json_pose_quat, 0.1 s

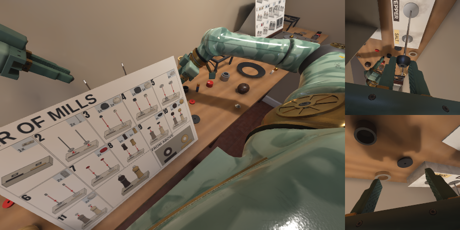R 486 -337 88, 45 41 -80, -67 74 0, 79. L 544 2 234, -2 -60 -80, 100 -3 0, 23. Base. Head -39 53. Camera 148 -47 428, 47 -38 -80, -63 -78 0
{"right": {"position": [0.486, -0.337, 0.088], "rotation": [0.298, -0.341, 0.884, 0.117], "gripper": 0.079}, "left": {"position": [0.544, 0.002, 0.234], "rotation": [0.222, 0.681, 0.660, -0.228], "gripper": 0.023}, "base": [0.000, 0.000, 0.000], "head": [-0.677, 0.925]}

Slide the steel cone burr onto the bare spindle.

{"right": {"position": [0.485, -0.337, 0.088]}, "left": {"position": [0.546, -0.021, 0.237], "rotation": [0.219, 0.698, 0.640, -0.233], "gripper": 0.000}}
